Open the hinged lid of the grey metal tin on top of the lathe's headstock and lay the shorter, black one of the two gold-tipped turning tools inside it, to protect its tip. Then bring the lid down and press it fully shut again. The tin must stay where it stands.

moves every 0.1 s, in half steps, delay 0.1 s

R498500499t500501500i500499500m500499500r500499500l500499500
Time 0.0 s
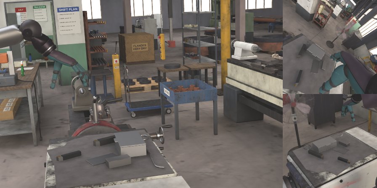C512 R428564612500600500598500518096t515488623i521606624m504606625r487607622l472604602e315529609

R503508502501506498500t500512501i500488501m500488500r500488500l500491505
R511524509501514496500t500511501i500487501l500492504
R521546519500526493500t500514501i500487501m500488500r500489500
R528566526499536490500t500513500i500488500m500488500r500488500l501490504
R537584534498542484500t500513500i500489500m500488500r500488500l500487502
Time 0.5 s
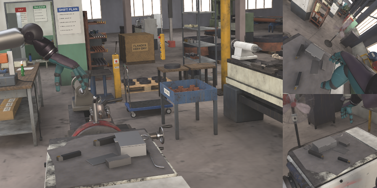C512 R430568614502600500599498510075t515502624i521591626m504593625r488594622l472594608e315529609

R542596538499544480500t500512500i500490500m500488500r500488500l500487501
R546606543497542472500t500511500i500489500m500488500r500488500l500490500
R548612547495536465500t500504500i500498500m500499500r500494500l500498499
R547610548492528461500t501517497i500491498m500496499r500494500l500497500
R543604548493520459500t500502500i500497500m500496500
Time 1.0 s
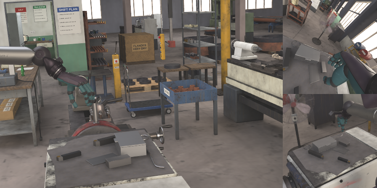C512 R439587621516599495597483483046t515517624i521577626m504579625r488577622l473579609e316529609

R539596546492512461500t500508499i500493499m500495499r500498500
R540596544494510462500t499495501i500501501m500498500
R546598543493508464500m500499500
R553600540495506468500
R562602537496504473500i500501500
